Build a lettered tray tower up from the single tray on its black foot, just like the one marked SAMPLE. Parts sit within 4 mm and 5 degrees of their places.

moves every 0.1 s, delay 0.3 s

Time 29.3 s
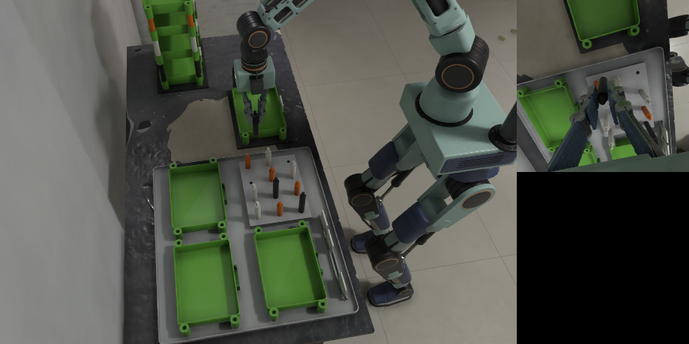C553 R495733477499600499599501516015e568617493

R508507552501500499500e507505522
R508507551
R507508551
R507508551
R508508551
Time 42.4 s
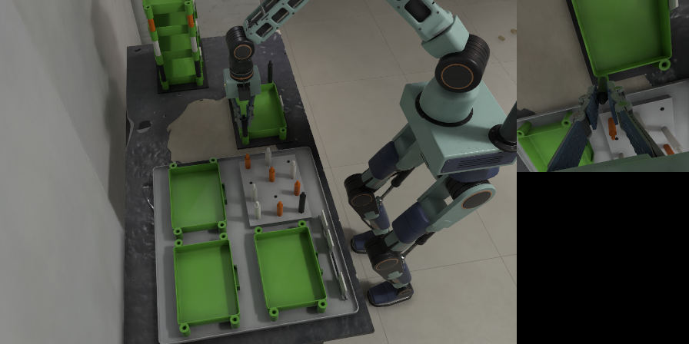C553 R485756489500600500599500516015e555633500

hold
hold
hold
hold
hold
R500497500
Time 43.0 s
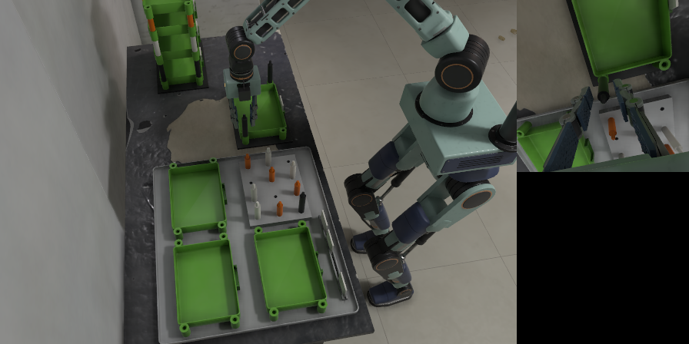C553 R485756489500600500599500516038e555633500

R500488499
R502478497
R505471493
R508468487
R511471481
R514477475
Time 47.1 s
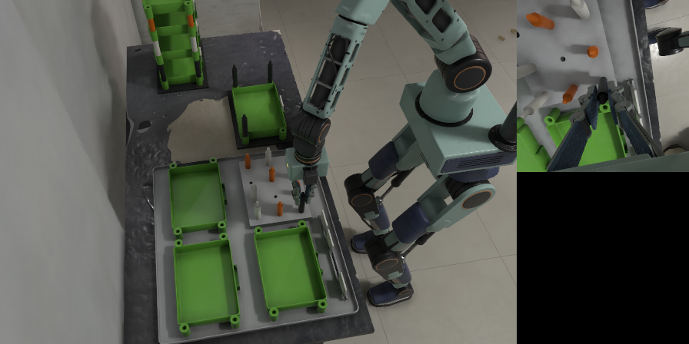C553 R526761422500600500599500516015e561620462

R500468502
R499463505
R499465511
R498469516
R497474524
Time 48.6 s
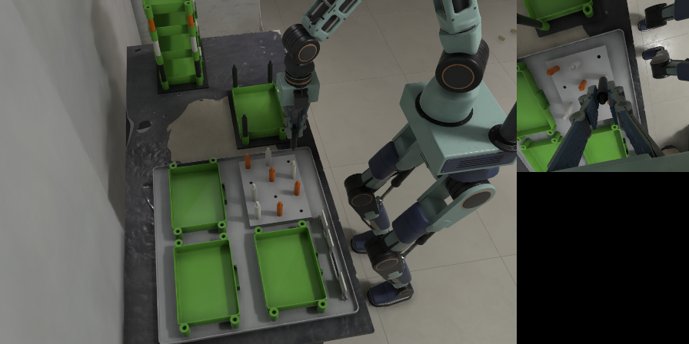C553 R519734464500600499599500516015e583606484

R493517544
R495522537
R496524527
R498523516
R498518507
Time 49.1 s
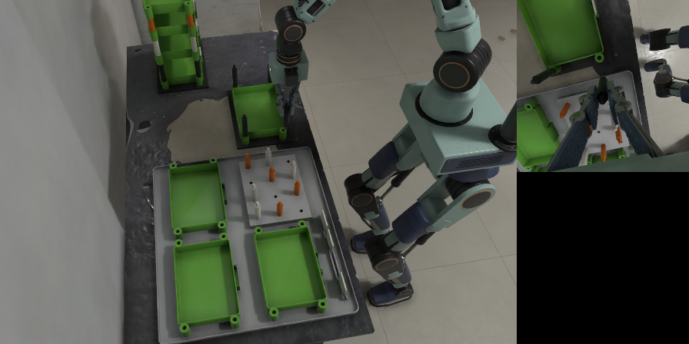C553 R515742489500600499599500516015e579611496

R500510502
R500503500
hold
R500500500500500499500
hold
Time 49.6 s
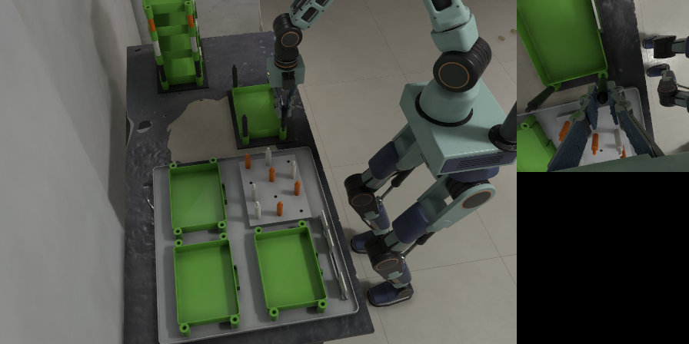C553 R515750493499600500599501516015e575615499

hold
hold
R500501501
R499503502
R499505502
R500505501
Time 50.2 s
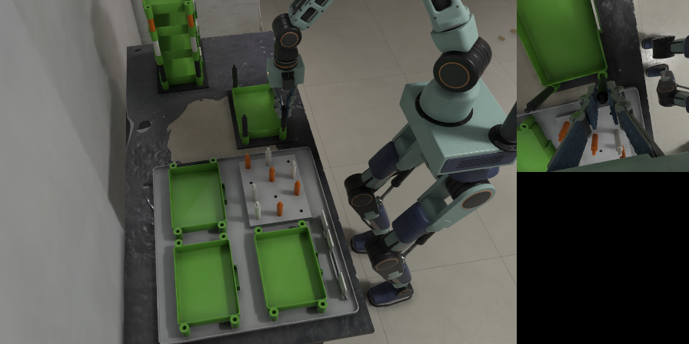C553 R515750493500600500599500516015e574615499

R500505500
R500506499
R500506499
R500506499
R500505500
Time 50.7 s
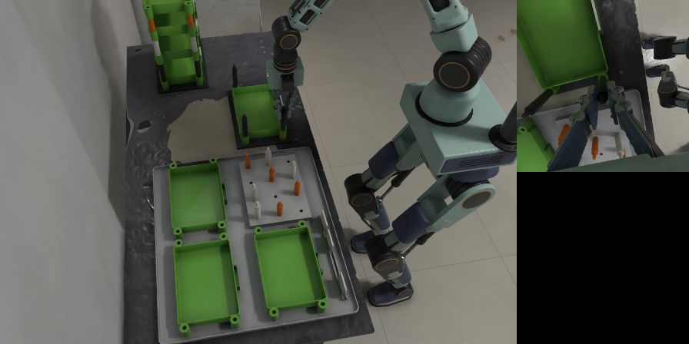C553 R515753494500600500599500516015e572616499

R500505500
R500504500
R500504500
hold
R500500500
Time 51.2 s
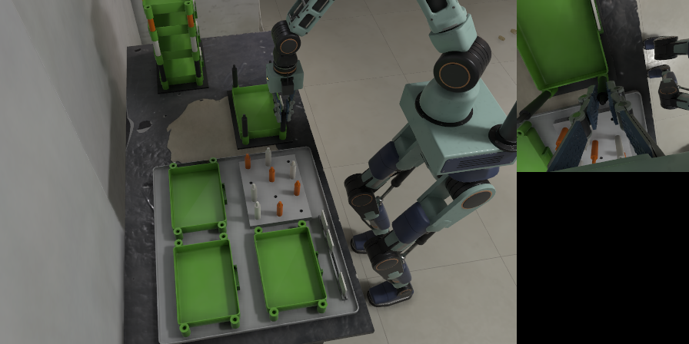C553 R515755494500600500599500516015e571618500

hold
hold
hold
hold
hold
R500500500500500500522
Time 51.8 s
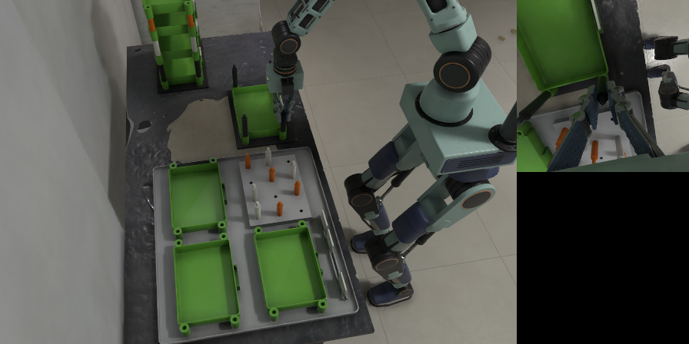C553 R515755494500600500599500516015e571618500

hold
hold
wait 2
R500492499
R500481498
R502473493
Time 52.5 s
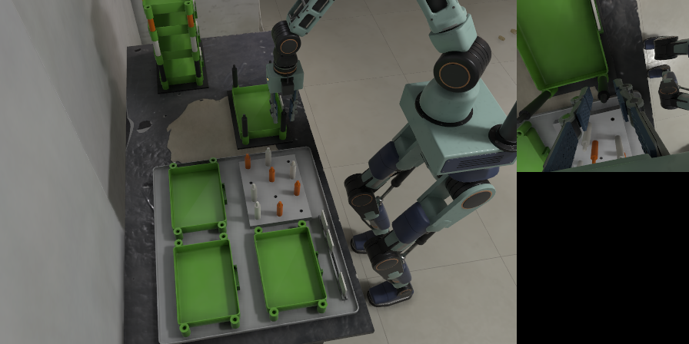C553 R515755494500600500599500516038e571618500

R502471487500500500488
R503475478
R505480470
R507486462
R507492455
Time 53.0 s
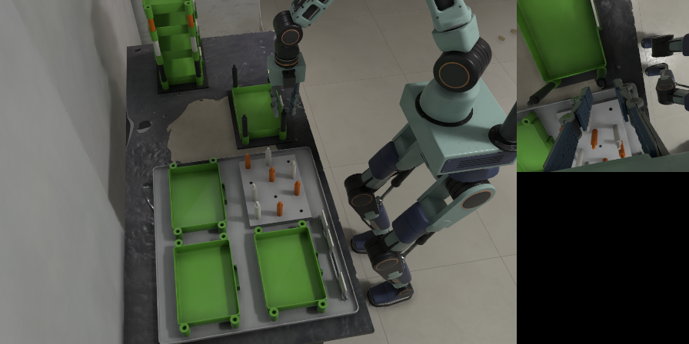C553 R515744490500600500599500516031e578611495

R507499451
R508504448
R508507448
R508510449499500500500
R508513448
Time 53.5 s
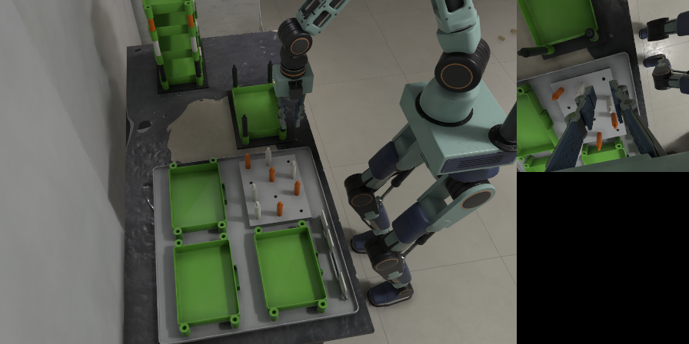C553 R519739466500600501599500516026e579608484

R508514448
R508514449
R508515449
R508516450499500501500
R508515450
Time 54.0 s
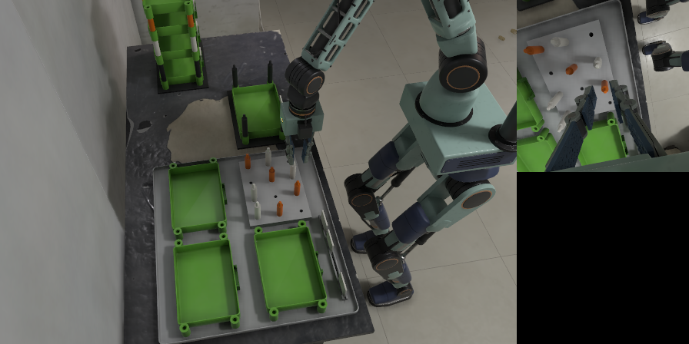C553 R524745438501600500599499516026e571611472

R508515449
R507515448
R508516449
R508516450
R508517451
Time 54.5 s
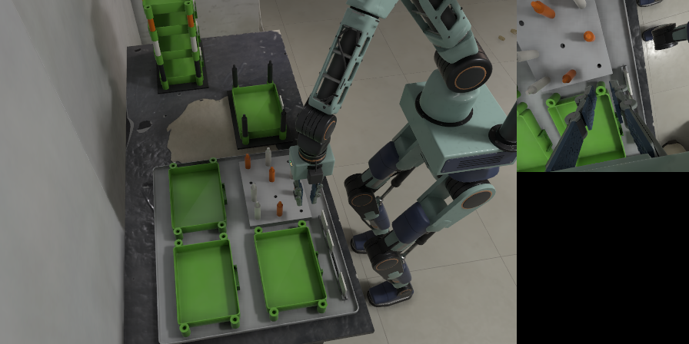C553 R528754410500600500599500516026e563619455

R507518454
R505517466
R503515480
R501510491
hold
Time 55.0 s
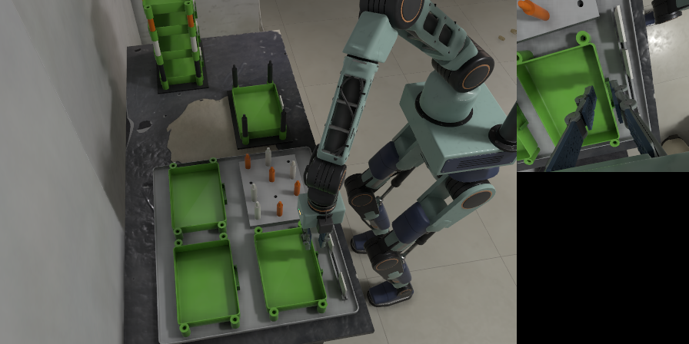C553 R533763384501600500599499516026e559629437

hold
hold
R502506501
R503512501
R502516501
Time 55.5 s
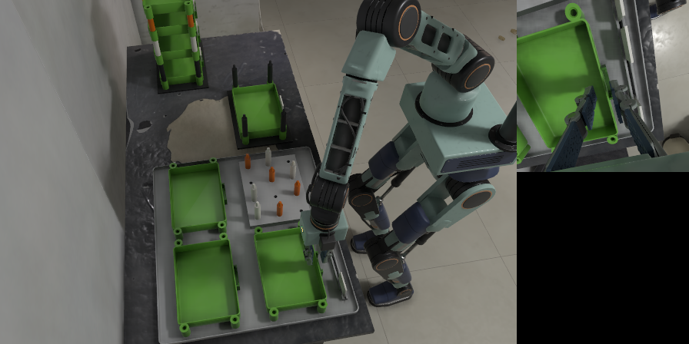C553 R533766381500600500599500516026e558631435

R501516500
R501514500
R500510500
R499505500
hold
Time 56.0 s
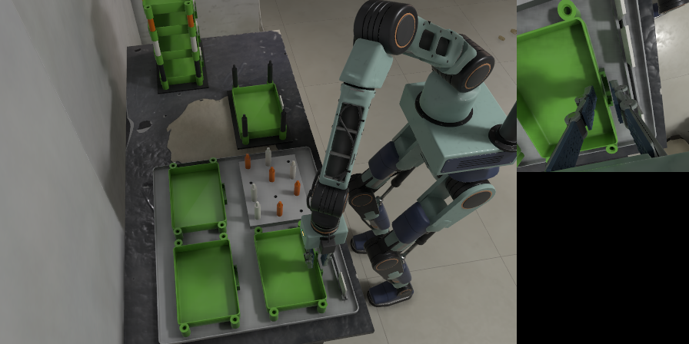C553 R534773381500600500599500516026e557635432

hold
R501500500500500500474
hold
hold
hold
